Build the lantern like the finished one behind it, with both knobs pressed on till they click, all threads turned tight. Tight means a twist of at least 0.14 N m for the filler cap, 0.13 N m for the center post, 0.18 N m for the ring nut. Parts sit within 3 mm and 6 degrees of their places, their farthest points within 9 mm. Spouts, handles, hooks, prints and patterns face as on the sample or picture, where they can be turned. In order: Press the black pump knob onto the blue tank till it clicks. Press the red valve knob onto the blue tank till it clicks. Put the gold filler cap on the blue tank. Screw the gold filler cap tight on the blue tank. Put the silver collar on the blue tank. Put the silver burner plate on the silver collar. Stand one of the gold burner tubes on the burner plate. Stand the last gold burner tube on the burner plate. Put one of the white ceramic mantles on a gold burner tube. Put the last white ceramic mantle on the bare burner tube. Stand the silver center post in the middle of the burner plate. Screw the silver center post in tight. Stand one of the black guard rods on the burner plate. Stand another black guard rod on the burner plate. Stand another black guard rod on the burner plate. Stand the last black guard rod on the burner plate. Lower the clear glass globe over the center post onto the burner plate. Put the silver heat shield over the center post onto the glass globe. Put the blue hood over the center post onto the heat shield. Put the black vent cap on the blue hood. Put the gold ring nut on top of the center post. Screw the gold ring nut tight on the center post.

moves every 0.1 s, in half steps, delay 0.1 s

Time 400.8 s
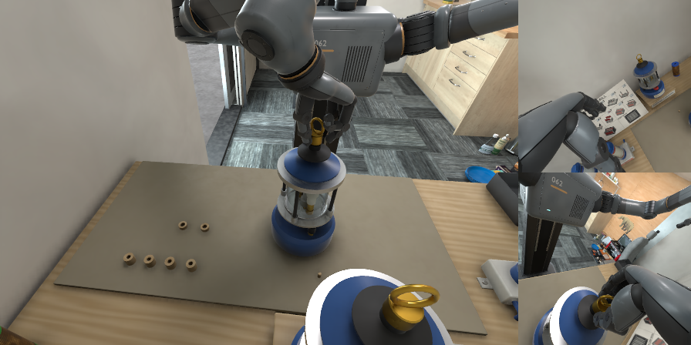C541 R525565349500600501590500543024t517527624i525567625m506567624r487540567e464529411 L603515345500600500508500600096t517513622i529394623m506393625r482393621e663518412

Rt500506500i499495500m500495500
Ri499494500
Rt500500499i500499500m500495500
Rt500500499m500495500
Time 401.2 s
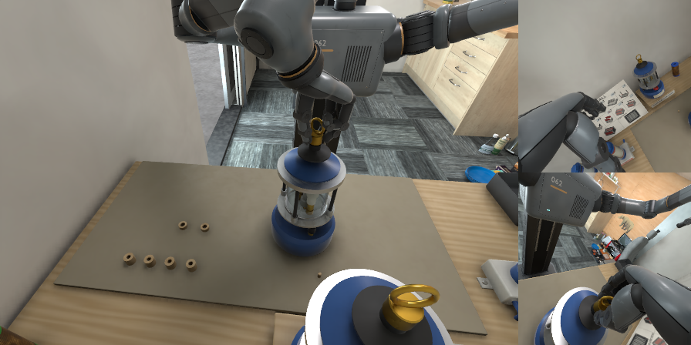C541 R525565349500600500591500542019t517529624i525565625m506563625r487540567e464529411 L602515345500600500508500600096t517513622i529394623m506393625r482393621e663518412

R500502500t500504499i500496499m500500499
Rt501512498i499493499m500498499r500500498e500494502
Rt501518496i499490498m500496498r500500497
Ri499490497m500495498
Rm500494498r500500497
